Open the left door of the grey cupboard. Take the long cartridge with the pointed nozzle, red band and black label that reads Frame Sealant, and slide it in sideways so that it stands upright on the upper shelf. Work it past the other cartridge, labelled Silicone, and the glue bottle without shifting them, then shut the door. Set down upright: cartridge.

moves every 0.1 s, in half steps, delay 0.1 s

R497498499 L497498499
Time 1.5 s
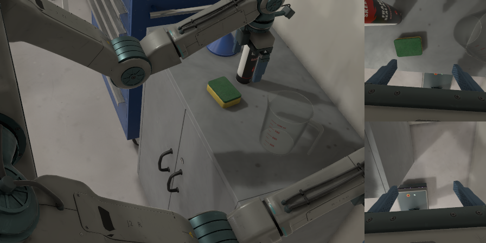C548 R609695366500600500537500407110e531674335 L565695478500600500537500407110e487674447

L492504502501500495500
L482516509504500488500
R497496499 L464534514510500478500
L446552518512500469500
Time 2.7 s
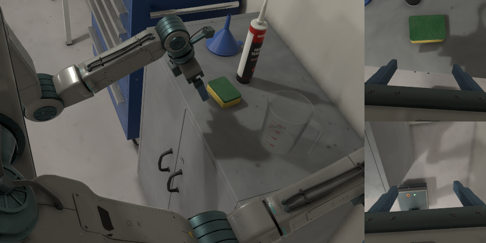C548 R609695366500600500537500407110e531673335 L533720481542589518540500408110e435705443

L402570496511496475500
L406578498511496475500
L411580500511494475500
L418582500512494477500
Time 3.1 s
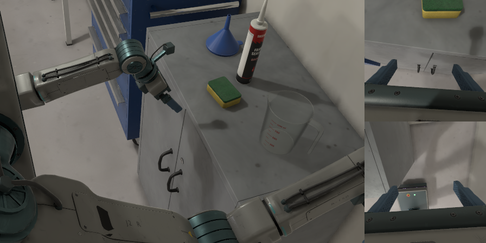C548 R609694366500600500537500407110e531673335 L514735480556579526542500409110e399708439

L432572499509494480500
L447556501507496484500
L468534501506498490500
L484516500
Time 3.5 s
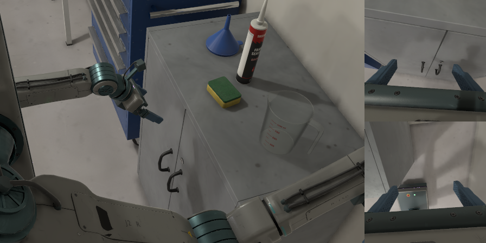C548 R609694366500600500537500407110e531673335 L505746481562572531545500411110e385705436

hold
hold
hold
hold
hold
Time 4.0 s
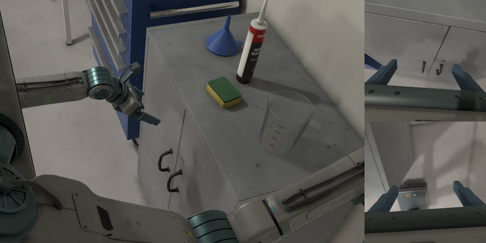C548 R609695366500600500537500407110e531673335 L504747481563571532545500411110e383705435

L497496499
L496494498
hold
hold
hold
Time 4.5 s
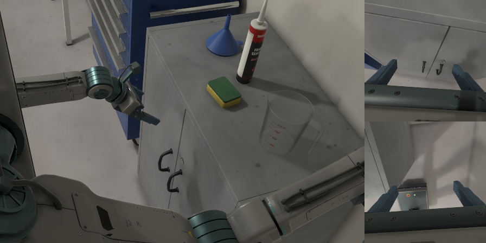C548 R609695366500600500537500407110e531673335 L503747481563571532545500411110e382705435

L499498498
R499502498 L499502498
R499512498e503512501 L499512498e504516500
R499524498e503526501 L499524498e503528501
R497536499e503538501 L499536498e503542501
R499544498e501544502 L500544500e503546501
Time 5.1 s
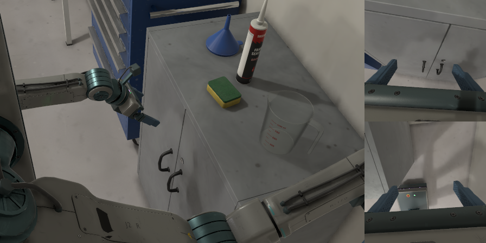C548 R609697366500600500537500407110e531675335 L503749480563571532545500411110e382707435

R497554499e500550500 L500554500e503550498
R497558499e500552500 L499556498e503552498
R497556499e500552500 L499554498e503552498
R499550498e500550500 L499550498e502552499
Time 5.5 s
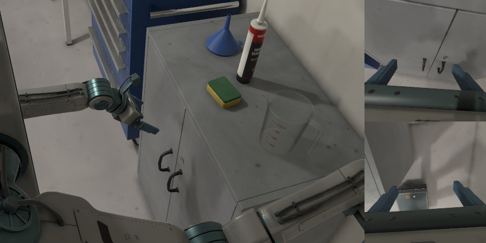C548 R609708366500600500537500407110e531686335 L504760481563571532545500411110e383718435

R498548497e502548499 L497548499e503552501
R498548497e502548499 L499548498e503552501
R499546498e503548501 L499546498e503550501
R497548499e501548502 L499548498e503552501
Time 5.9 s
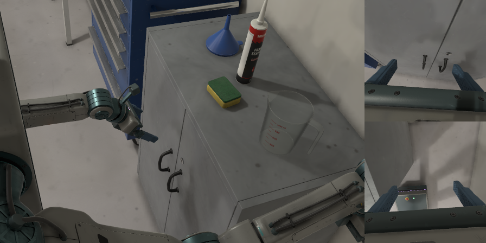C548 R609716366500600500537500407110e531693335 L504768481563571532545500411110e383724435

R499546498e503548501 L499546498e503552501
R497548499e501550502 L497548499e503552501
R499548498e503550501 L497550499e503552501
R499548498e503550501 L497548499e503552501
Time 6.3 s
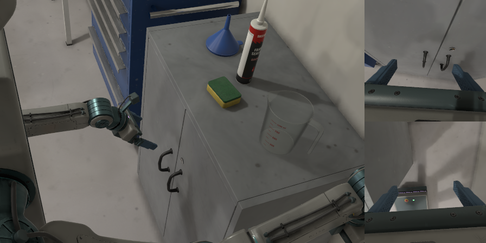C548 R609725366500600500537500407110e531702335 L504777480563571532545500411110e383733435

R499548498e503550501 L499548498e503552501
R499548498e501550502 L500548500e503552501
R497548499e500550500 L500550500e503552501
R497548499e500550500 L499548498e503552501
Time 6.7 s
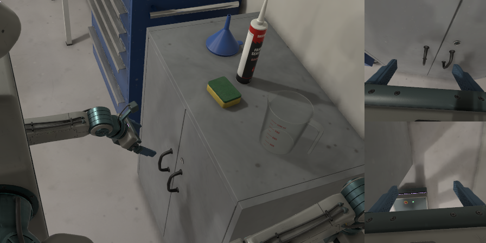C548 R609734366500600500537500407110e531711335 L503786480563571532545500411110e383743435

R497550499e500550500 L499550498e502552499
R499548498e503548501 L499546498e502552499
R499548498e502550499 L499548498e503552501
R499548498e503550501 L499548498e503552501
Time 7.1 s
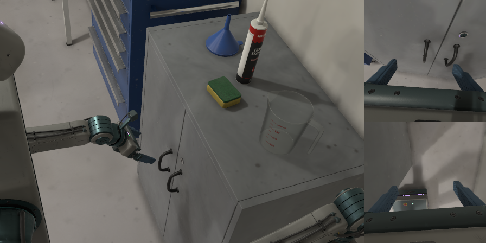C548 R609743366500600500537500407110e531721335 L504795480563571532545500411110e383752435

R499550498e500550500 L499550498e503552501
R499546498e501548502 L499546498e501550502
R499540498e503546501 L500540500e502550503
R499528498e504540502 L498528501e500544504
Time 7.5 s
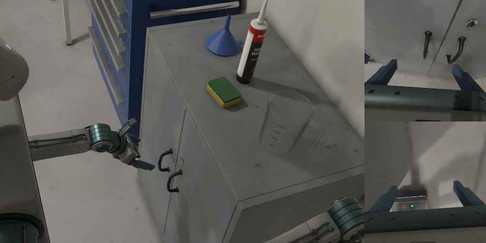C548 R609752366500600500537500407110e531730335 L504804480563571532545500411110e383761435

R497516499e504526502 L498516501e500530504
L499506498
hold
hold
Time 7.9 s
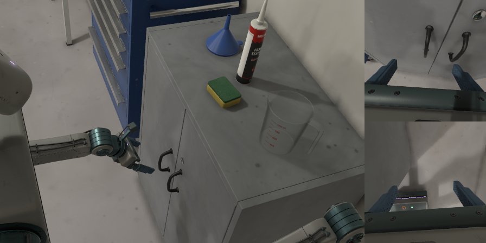C548 R609756366500600500537500407110e531735335 L504808481563571532545500411110e382767436

R499500498
hold
hold
L514514508499500498460
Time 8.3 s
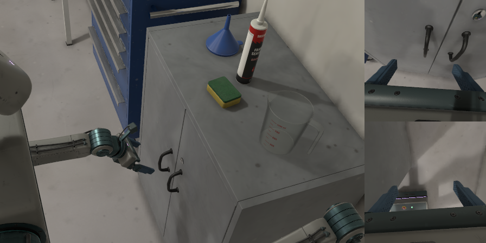C548 R609756366500600500537500407110e531735335 L504809480563571532545500411110e383767435

L531534517499500498460
L550554526500500500460
L560562530
L556558527500500500460
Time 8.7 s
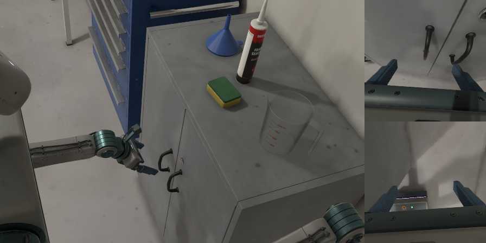C548 R609756366500600500537500407110e531735335 L510815484563571531545500411089e392769436

L546548522500500500462
L533536515
L525528511
L516518507
